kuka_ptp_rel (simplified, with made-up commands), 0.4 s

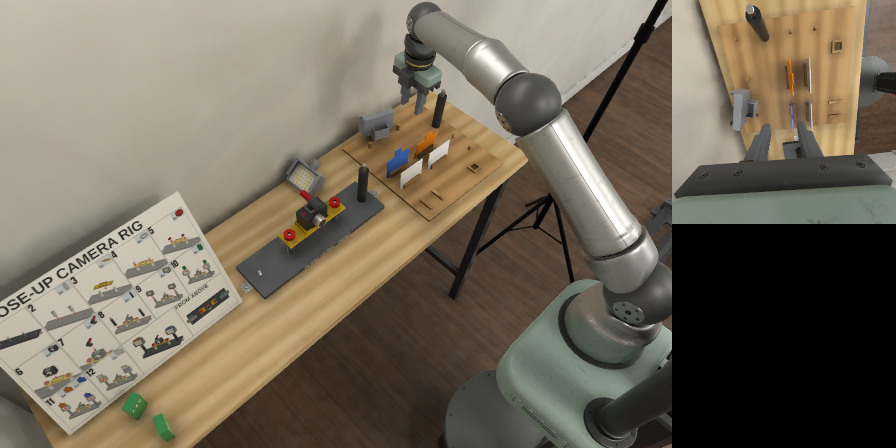R joints -8 49 -35 65 27 74 68, 673 -114 202, -1 0 -100, -100 5 1, 37. Torso joints 578. Base. Camera 85 679 1060, 42 -39 -82, -67 -74 1

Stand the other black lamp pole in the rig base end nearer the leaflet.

PTP_REL {A1 12.78, A2 6.17, A3 6.36, A4 -11.70, A5 -2.87, A6 2.72, A7 -28.61}
